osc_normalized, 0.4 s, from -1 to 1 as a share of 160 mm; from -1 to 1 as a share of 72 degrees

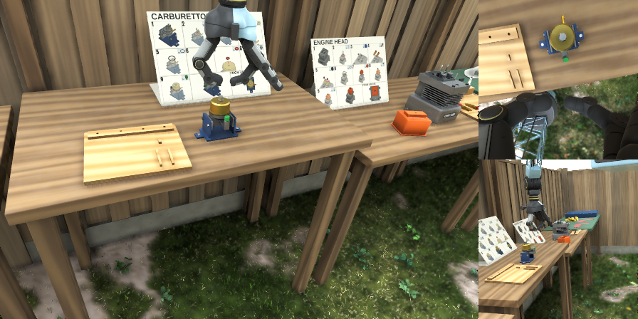R 672 -380 199, 1 0 -100, -14 -99 -1, 16, tips 0 -21 158, 30 125 157, 0 19 160, -30 122 159. Camera -36 -156 503, 76 -30 -58, -31 -95 9

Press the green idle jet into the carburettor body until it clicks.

done
